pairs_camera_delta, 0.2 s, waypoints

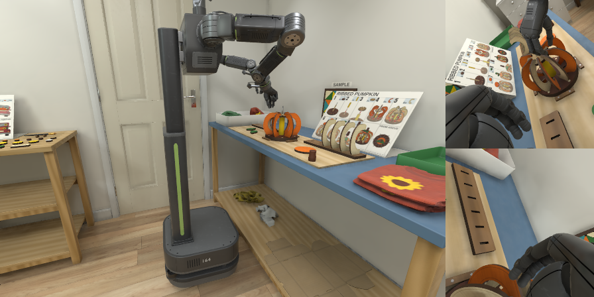R 274 -244 1194, 18 97 18, 60 -25 76, 18, tips 13 24 104, 20 55 105, 5 55 105, -8 34 53, -18 33 49. L 250 -385 1415, 1 96 27, -59 -22 78, 18, tips 13 -24 104, 20 -55 106, 6 -54 105, -8 -34 55, -18 -33 50. Base. Camera 1088, -1 -96 -28

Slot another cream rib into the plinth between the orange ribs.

R: position x=+51 y=-25 z=-132 rotation rx=-2.3 ry=-20.8 rz=-9.0 grip=+2 thumb thumb_x=+0 thumb_y=-1 thumb_z=+0 index index_x=+0 index_y=+1 index_z=+0 middle middle_x=+0 middle_y=+1 middle_z=+0 ring ring_x=+0 ring_y=+0 ring_z=+2 little little_x=+0 little_y=+0 little_z=+0 | L: position x=+0 y=+0 z=-1 rotation rx=+0.1 ry=-0.6 rz=+0.1 grip=+1 thumb thumb_x=+0 thumb_y=+0 thumb_z=+0 middle middle_x=+0 middle_y=+0 middle_z=+0 ring ring_x=+0 ring_y=-1 ring_z=+0 little little_x=+0 little_y=+0 little_z=+0 | base forward=+0 left=+0 turn_left=+0.0
